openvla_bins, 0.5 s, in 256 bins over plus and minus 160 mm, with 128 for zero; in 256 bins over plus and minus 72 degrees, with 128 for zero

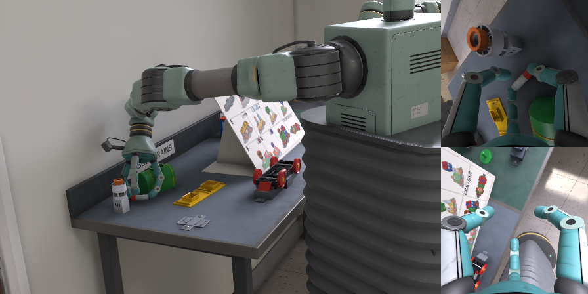R 397 -185 1769, -11 73 67, 80 47 -38, 74, tips 0 -45 147, 39 22 147, -39 22 146. L -214 118 1505, 0 95 -31, -80 19 57, 38, tips 0 32 146, 13 -8 141, -26 -21 146. Base. Camera 566, -7 -95 -29

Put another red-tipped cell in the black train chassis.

128 128 128 128 128 128 133 128 128 128 128 128 128 128 128 128 150 75 117 151 120 134 42 128 128 128 128 128 128 128 130 127 128 128 128
